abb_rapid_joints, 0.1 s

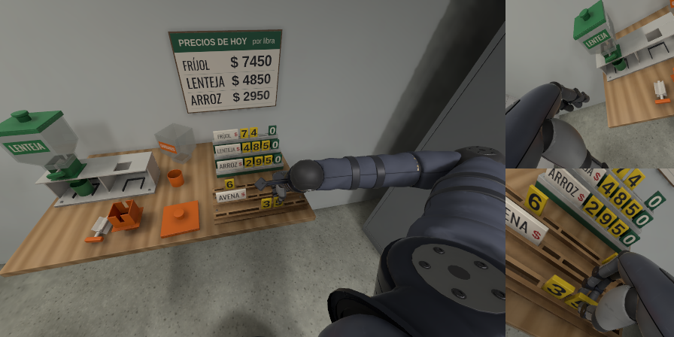R joints 72 81 -87 136 -140 75 -97, 430 -327 863, 0 0 -100, 94 -33 0, 4, tips 15 36 124, 24 55 125, 6 55 125, -9 40 64, -21 40 58. L joints -11 120 30 107 104 -65 33, 498 354 1146, 0 0 -100, -100 0 0, 96, tips 15 12 123, 21 -106 124, 4 -106 125, -13 -107 122, -28 -104 102. Torso joints 627. Base. Head -31 41. Camera 123 -43 1347, 65 -39 -65, -51 -86 0
T_ROB_R: MoveAbsJ [71.8,81.2,-86.6,136.1,-139.8,74.6,-97.3], vmax, fine, tool0;
T_ROB_R: g_MoveTo 3.8;
T_ROB_R: Set_thumb [14.9,36.3,124.0];
T_ROB_R: Set_index [24.0,55.0,125.4];
T_ROB_R: Set_middle [6.3,55.1,125.1];
T_ROB_R: Set_ring [-9.5,40.3,64.0];
T_ROB_R: Set_little [-21.1,39.6,58.0];
T_ROB_L: MoveAbsJ [-10.6,119.8,30.3,106.9,104.1,-64.8,33.0], vmax, fine, tool0;
T_ROB_L: g_MoveTo 96.0;
T_ROB_L: Set_thumb [15.0,12.0,123.1];
T_ROB_L: Set_index [21.1,-105.6,124.2];
T_ROB_L: Set_middle [4.0,-106.2,125.3];
T_ROB_L: Set_ring [-12.6,-106.9,121.5];
T_ROB_L: Set_little [-28.1,-104.4,102.2];
Set_torso [626.7];
Set_base [0.0,0.0,0.0];
Set_head [-30.8,40.9];

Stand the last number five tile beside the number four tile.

T_ROB_R: MoveAbsJ [72.7,81.5,-85.7,136.5,-138.1,75.5,-98.1], vmax, fine, tool0;
T_ROB_R: g_MoveTo 0.0;
T_ROB_R: Set_thumb [16.9,52.7,118.0];
T_ROB_R: Set_index [22.0,48.2,122.4];
T_ROB_R: Set_middle [5.7,48.3,122.0];
T_ROB_R: Set_ring [-9.5,40.3,61.2];
T_ROB_R: Set_little [-20.6,39.5,55.7];
Set_base [0.1,0.0,0.0];
